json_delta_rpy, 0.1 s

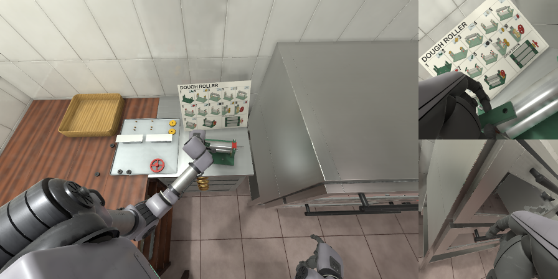R 390 -290 218, 0 0 -100, 100 0 0, 62, tips 15 -6 124, 25 99 125, 5 44 74, -11 40 66, -27 37 59. L 454 329 154, 3 2 -100, -77 -64 -3, 8, tips 15 -29 108, 22 -60 110, 5 -45 63, -12 -42 56, -28 -40 52. Base. Head 43 63. Camera 206 43 939, 33 31 -89, 68 -73 0

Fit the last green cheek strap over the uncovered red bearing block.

{"left": {"position": {"x": 11.9, "y": -11.3, "z": -0.1}, "rotation": {"roll": 0.0, "pitch": -0.1, "yaw": -7.4}, "grip": 0.00}}
